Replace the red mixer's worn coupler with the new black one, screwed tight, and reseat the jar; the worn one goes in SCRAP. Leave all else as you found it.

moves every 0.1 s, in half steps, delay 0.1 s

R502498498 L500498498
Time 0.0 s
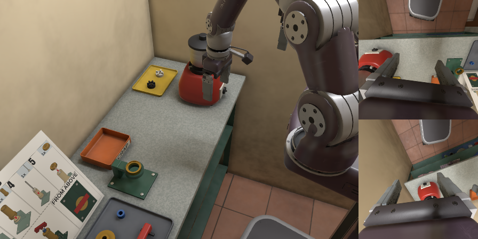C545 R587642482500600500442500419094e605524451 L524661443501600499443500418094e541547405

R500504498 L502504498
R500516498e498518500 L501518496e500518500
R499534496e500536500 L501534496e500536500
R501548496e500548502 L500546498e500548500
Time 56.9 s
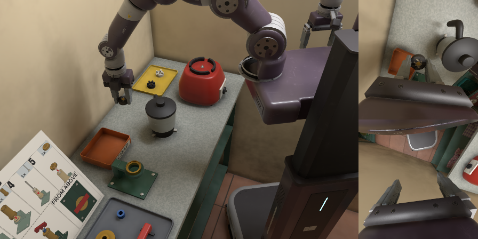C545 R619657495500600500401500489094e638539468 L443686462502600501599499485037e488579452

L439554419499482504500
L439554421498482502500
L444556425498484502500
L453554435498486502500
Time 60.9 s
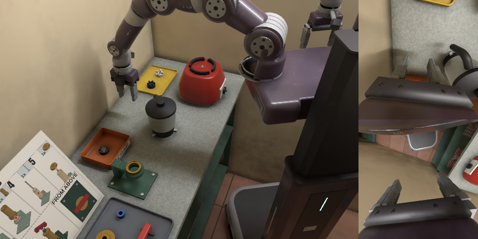C545 R619657495500600500401500489094e638539468 L444701487500600499591500458049e487592468

L546518607502528500500
L546520603502528500500
L546522603502528500500
L543524597502526500500
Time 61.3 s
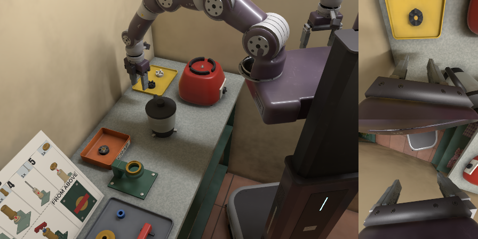C545 R619657495500600500401500489094e638539468 L452705506500600499582500443049e492596482

L537526586502524500503
L523528553502516500500
L511528523502508502500
L504520503
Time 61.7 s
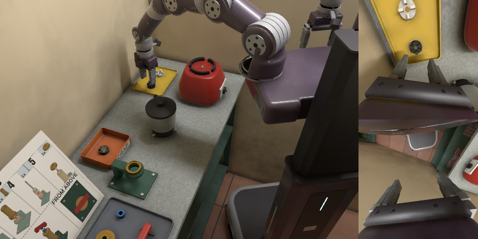C545 R619657495500600500401500489094e638539468 L459711524500600500571499430052e497604491

L502508498
L500500498
hold
L502498500
hold
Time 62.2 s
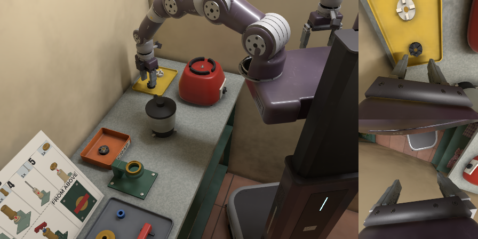C545 R619657495500600500401500489094e638539468 L459714524500600500571500430052e497607492

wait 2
L505500511
L509504525
L510512527
L507520519500500500497
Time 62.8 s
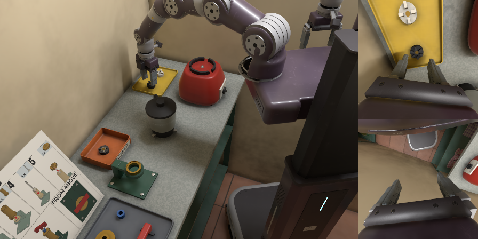C545 R619657495500600500401500489094e638539468 L460714527500600500571500430052e498609493

L505528507
L502528502
L502526500
L502522498
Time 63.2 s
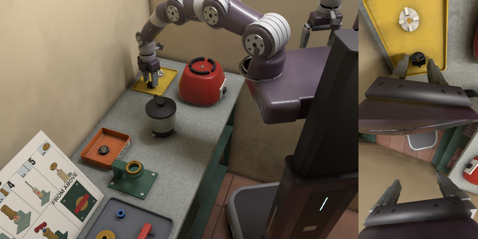C545 R619657495500600500401500489094e638539468 L461720529500600500571500430049e498615495

L502512498
L502502498500500500497
hold
L502498500500500500460
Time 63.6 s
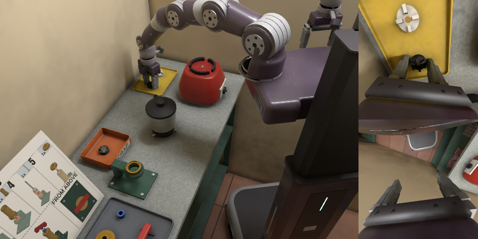C545 R619657495500600500401500489094e638539468 L461723529500600500571500430047e499619494

L502498500500500500460
L502498498500500500490
L502498498500500500490
L502498498500500500490
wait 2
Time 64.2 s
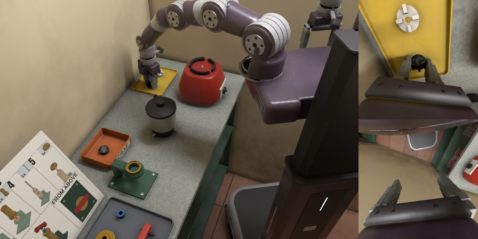C545 R619657495500600500401500489094e638539468 L460723529500600500571499430036e498619494

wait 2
L502480498
L502460498500502502500
L502434500502504502500
L510418497500504500500
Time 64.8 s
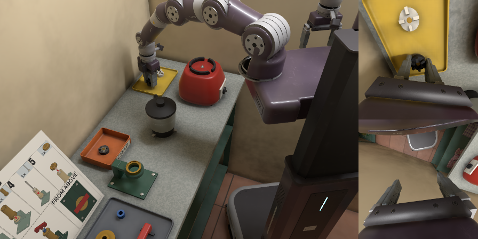C545 R619657495500600500401500489094e638539468 L460720529500600500571500429036e499615495

L525406493500506498500
L545408490498510498500
L565416486498514498500
L577422484498516498500
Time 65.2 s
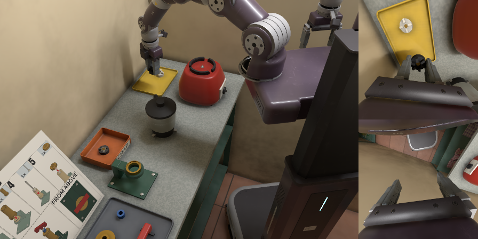C545 R619657495500600500401500489094e638539468 L466701528499600501566501425036e501596494

L580428482500516498500
L582432481500516498500
L588438481498516498500
L592446480498516498500
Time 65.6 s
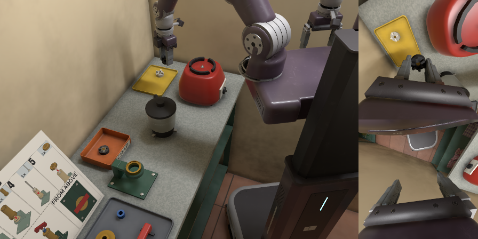C545 R619657495500600500401500489094e638539468 L482686525499600501557501418036e511577491

L598460479498516498500
L602474479500514498500
L604486477500514498500
L600496477500514498500
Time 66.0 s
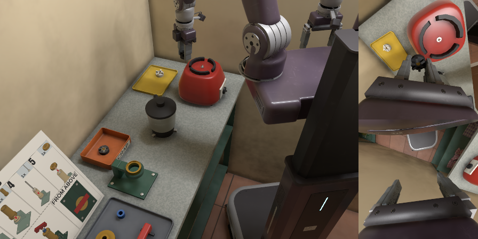C545 R619657495500600500401500489094e638539468 L502679521499600501548501413036e523565488

L582508481500512498500
L561518488499510496500
L533524494
L512524496500504498500
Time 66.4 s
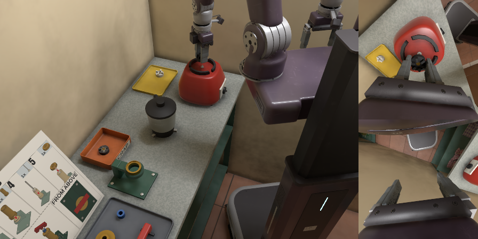C545 R619657495500600500401500489094e638539468 L517681517500600500541500409036e532562488

L502516498500502500500
L500508500
hold
hold
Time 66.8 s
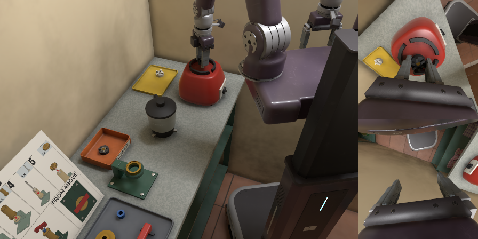C545 R619657495500600500401500489094e638539468 L517685517500600500540500409036e531564490

hold
L502500498
L502504498
L502508498
L504508499
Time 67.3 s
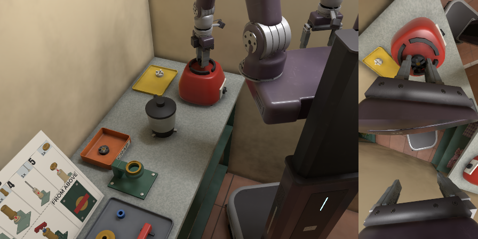C545 R619657495500600500401500489094e638539468 L518685517500600500540500409036e531565491

L502506500
L502506500
L502506498
L502506498
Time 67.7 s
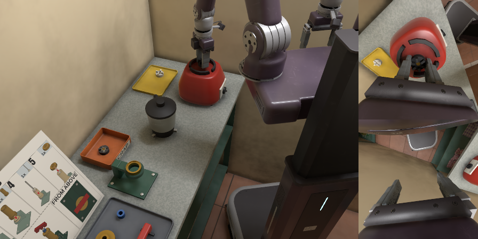C545 R619657495500600500401500489094e638539468 L518687517500600500540500409036e531566492

L502508498
L502510498
L500498500
L502490500
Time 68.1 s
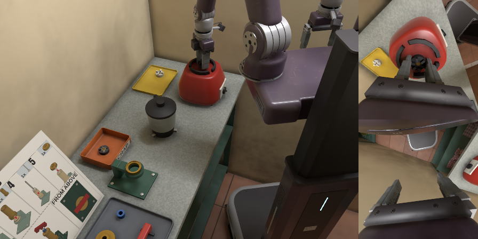C545 R619657495500600500401500489094e638539468 L518688517500600500540500409036e530567492

L502490500
hold
hold
hold
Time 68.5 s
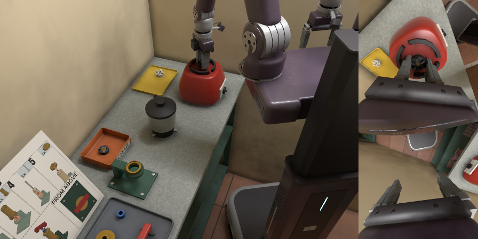C545 R619657495500600500401500489094e638539468 L518688517500600500540500409036e531567492

hold
L502502498
L502504498
hold
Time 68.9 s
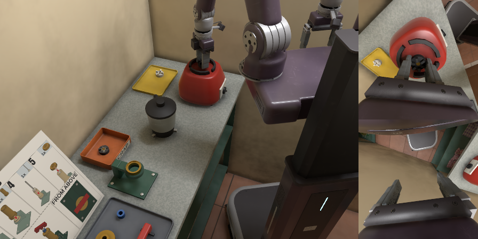C545 R619657495500600500401500489094e638539468 L518688517500600500540500409036e531566492

hold
hold
L502500498
L502502498
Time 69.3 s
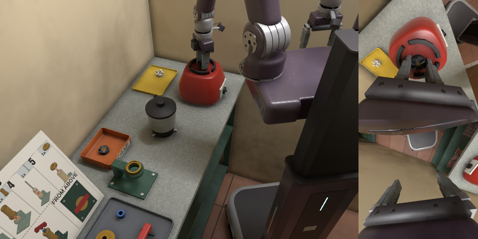C545 R619657495500600500401500489094e638539468 L518689517500600500540500409036e530567492

hold
L502504500
hold
hold
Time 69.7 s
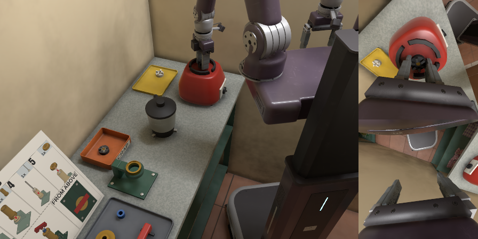C545 R619657495500600500401500489094e638539468 L518689517500600500540500408036e530567492

L502502500
hold
L502504498
hold
L502502498
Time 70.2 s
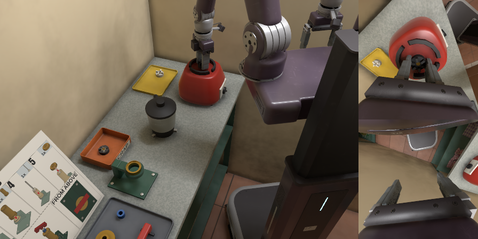C545 R619657495500600500401500489094e638539468 L518689517500600501540500408036e530567492

L500502500
hold
L500504500
L502504502
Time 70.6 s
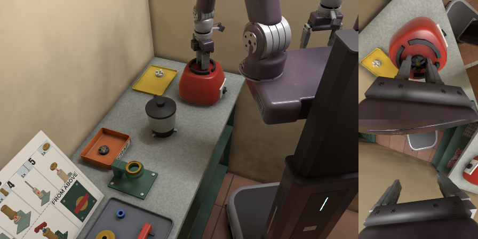C545 R619657495500600500401500489094e638539468 L518689517500600500540500408036e530567492

L504504501
L504502499
hold
L506504499
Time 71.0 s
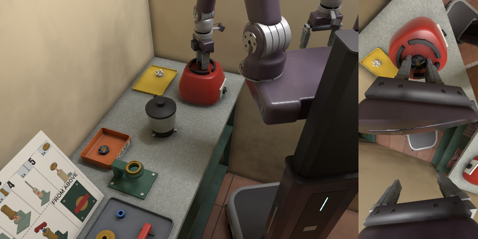C545 R619657495500600500401500489094e638539468 L518689517500600500540500409036e530567492

hold
L508502497
L505502495
L505504495
